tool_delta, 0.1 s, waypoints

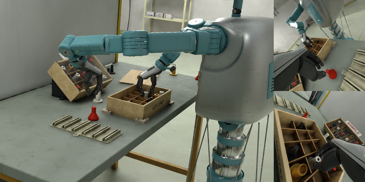R 91 565 1762, 1 100 0, -100 1 -4, 15, tips 15 32 124, 24 62 125, 6 61 125. L -146 495 1505, 0 100 0, -74 0 -67, 15, tips 15 -31 125, 23 -62 125, 7 -62 125. Base. Camera 628, 2 30 95, 100 -8 0

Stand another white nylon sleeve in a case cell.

R500500502499501500486t500504499i499497499m500499500 L500500500500500500501t500501499i500500499m500499500 B500500500
